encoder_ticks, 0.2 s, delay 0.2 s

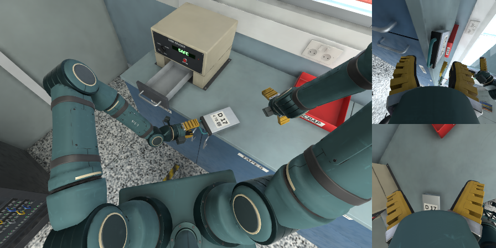R joints -5 10 -40 145 -155 21 11, 379 -414 196, 46 -34 -82, -88 -32 -36, 87. L joints 5 72 8 122 118 49 -117, 416 -106 38, 22 -91 -34, 8 -33 94, 61. Torso joints 191. Camera 74 -11 720, 48 -8 -88, -17 -99 0
1993,2158,1588,3695,283,2287,2168,87,2102,2866,2138,3439,3396,2602,721,61,191

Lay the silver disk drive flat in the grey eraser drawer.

1986,2155,1584,3696,293,2286,2159,87,2082,2913,2155,3384,3413,2586,722,53,190
